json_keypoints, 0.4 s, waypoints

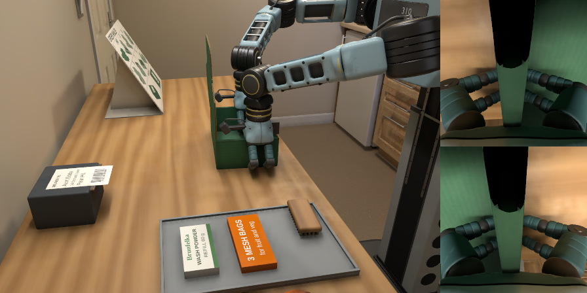R 508 -74 877, 0 0 -100, -8 -100 0, 23, tips 19 -20 109, 19 19 109, -19 20 109, -19 -20 109. L 527 149 876, 0 0 -100, -8 -100 0, 25, tips 19 21 109, 19 -20 109, -19 -21 109, -19 20 109. Base. Camera 738 911 1322, -14 -89 -44, -99 16 -2
{"right": {"points": [507.8, -74.0, 996.6, 509.5, -52.0, 876.6, 506.0, -95.2, 876.5], "thumb": [18.6, -20.1, 108.9], "index": [18.6, 19.4, 108.7], "middle": [-18.6, 19.7, 108.8], "ring": [-18.6, -20.1, 109.1]}, "left": {"points": [527.7, 149.8, 996.1, 525.7, 127.1, 876.2, 529.3, 171.5, 876.0], "thumb": [18.6, 20.6, 108.6], "index": [18.6, -20.1, 109.1], "middle": [-18.6, -20.7, 108.9], "ring": [-18.6, 19.9, 108.9]}, "base": [0.0, 0.0, 0.000]}

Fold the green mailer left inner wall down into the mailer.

{"right": {"points": [510.0, -73.3, 1002.6, 511.0, -50.3, 882.6, 507.3, -96.4, 882.7], "thumb": [18.6, -20.5, 109.0], "index": [18.6, 21.4, 108.7], "middle": [-18.6, 19.9, 108.9], "ring": [-18.6, -20.8, 108.8]}, "left": {"points": [527.9, 148.8, 1002.1, 525.6, 126.9, 882.0, 529.3, 171.9, 882.2], "thumb": [18.6, 20.7, 108.5], "index": [18.6, -20.5, 108.5], "middle": [-18.6, -20.8, 108.8], "ring": [-18.6, 20.9, 108.9]}, "base": [-0.2, -0.1, 0.000]}
